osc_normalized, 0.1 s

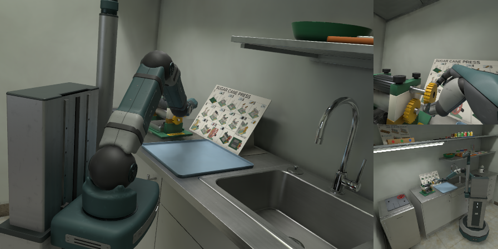R 73 776 1059, -34 73 -60, 55 67 50, 30, tips 15 14 124, 15 75 125, 6 45 63. Base. Camera 355 -669 1371, -18 95 -25, 97 21 12

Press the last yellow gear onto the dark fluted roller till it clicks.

[-0.010, 0.008, 0.000, -0.001, 0.000, 0.009, 0.68, 0.000, 0.000, 0.000, 0.000, 0.000, 0.000, 0.000, 0.000, 0.000, 0.000, 0.000, 0.000]
